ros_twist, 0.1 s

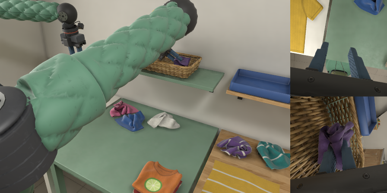R 997 -168 1212, 10 -86 -50, -6 -51 86, 12. L 683 233 1230, 14 -1 -99, 0 -100 1, 40. Base. Camera -31 -546 1558, 77 43 -46, 50 -87 3

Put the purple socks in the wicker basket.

right_twist: {linear: {x: 0.002, y: 0.018, z: -0.015}, angular: {x: -0.04, y: 0.00, z: 0.01}}
right_gripper: {position: 0.006}
left_twist: {linear: {x: 0.000, y: 0.000, z: 0.000}, angular: {x: 0.00, y: 0.00, z: 0.00}}
left_gripper: {position: 0.040}
cmd_vel: {linear: {x: 0.000, y: 0.000}, angular: {z: 0.00}}
